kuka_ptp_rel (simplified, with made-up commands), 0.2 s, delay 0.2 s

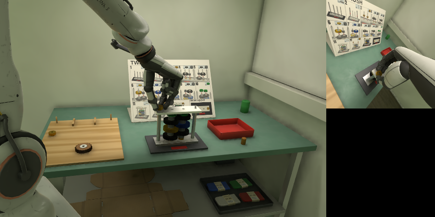R joints -20 0 120 -40 35 40, 585 154 168, 0 0 -100, 100 -10 0, 16, tips 17 49 175, 34 86 177, 8 87 177, -14 60 81, -31 59 73. Torso joints 470. Base. Camera 8 -399 459, 69 63 -36, 69 -72 5

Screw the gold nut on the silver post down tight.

PTP_REL {A1 -3.00, A2 2.45, A3 -2.81, A4 -7.31, A5 9.95, A6 12.29}
GRIP(0.7)
